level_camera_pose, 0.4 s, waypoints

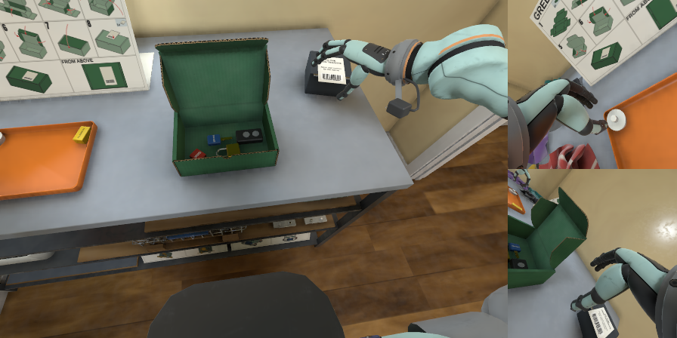R 159 292 380, -32 89 33, -61 -46 64, 70, tips 12 -2 105, 18 81 106, 3 80 106. L -647 393 348, 0 100 0, 38 0 -92, 34, tips 13 -15 104, 17 -62 105, 4 -62 105. Base. Head -8 50. Camera 1303, 2 86 50, 100 -3 0
R540573345468589533439454564070t500500500i500500500m500500500 L338598337500600500538500408034t500500500i500500500m500500500 B500500500 E500500

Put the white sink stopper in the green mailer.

Rt500501500 L339607337500600500538500408026t500496501i500504500m500504500
